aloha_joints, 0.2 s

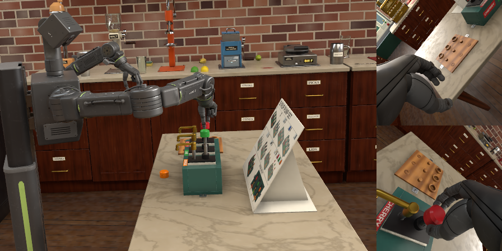R joints 97 45 -93 86 109 -57 -25, 580 -142 968, 0 0 -100, 46 89 0, 32, tips 12 16 104, 20 61 105, 5 60 105, -8 35 47, -18 35 43. L joints 147 95 -119 125 101 -78 3, 392 333 1051, 0 0 -100, -85 52 0, 33, tips 12 -17 105, 20 -62 105, 5 -62 105, -8 -34 55, -18 -33 50. Torso joints 649. Base. Camera 19 -1919 1448, 26 93 -25, 96 -28 -5
[2.559, 1.661, -2.074, 2.190, 1.767, -1.355, 0.045, 0.40, 0.012, -0.017, 0.105, 0.020, -0.062, 0.105, 0.005, -0.062, 0.105, -0.008, -0.034, 0.055, -0.018, -0.033, 0.050, 1.689, 0.779, -1.631, 1.506, 1.909, -1.000, -0.437, 0.39, 0.012, 0.016, 0.104, 0.020, 0.061, 0.105, 0.005, 0.060, 0.105, -0.008, 0.035, 0.047, -0.018, 0.035, 0.043, 0.649, 0.000, 0.000, 0.000]

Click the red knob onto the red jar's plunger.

[2.560, 1.662, -2.074, 2.190, 1.767, -1.355, 0.045, 0.40, 0.012, -0.017, 0.105, 0.020, -0.062, 0.105, 0.005, -0.062, 0.105, -0.009, -0.034, 0.055, -0.017, -0.033, 0.049, 1.689, 0.780, -1.631, 1.507, 1.910, -1.000, -0.437, 0.55, 0.012, 0.010, 0.104, 0.020, 0.068, 0.105, 0.005, 0.068, 0.105, -0.008, 0.034, 0.049, -0.018, 0.035, 0.044, 0.649, 0.000, 0.000, 0.000]
